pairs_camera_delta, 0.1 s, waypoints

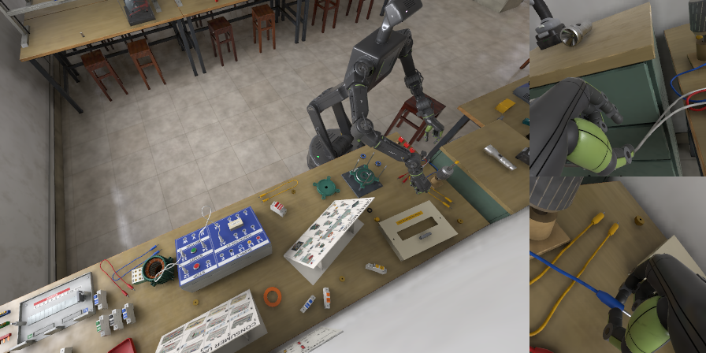R 832 73 1317, 6 51 86, 72 58 -40, 0, tips 19 35 106, 19 55 107, 6 45 63, -10 43 56, -22 42 51. L 1018 -220 1467, 2 85 53, -68 -37 63, 17, tips 14 -25 124, 16 -69 126, 6 -44 74, -10 -40 66, -22 -40 59. Base. Camera 2018, -4 -51 -86

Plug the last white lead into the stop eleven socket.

R: position x=+0 y=+1 z=+0 rotation rx=+0.0 ry=+0.1 rz=+0.0 thumb thumb_x=+1 thumb_y=+11 thumb_z=-6 index index_x=+2 index_y=-9 index_z=-6 middle middle_x=+0 middle_y=+0 middle_z=+0 ring ring_x=+1 ring_y=+0 ring_z=+0 little little_x=+1 little_y=-1 little_z=+1 | L: position x=+3 y=+18 z=+31 rotation rx=-3.6 ry=-1.2 rz=+0.4 grip=-1 thumb thumb_x=+0 thumb_y=-1 thumb_z=+0 index index_x=+0 index_y=-1 index_z=+0 middle middle_x=+0 middle_y=+0 middle_z=-1 ring ring_x=+0 ring_y=+0 ring_z=-1 little little_x=+1 little_y=+1 little_z=+1 | base forward=+0 left=+0 turn_left=+0.0
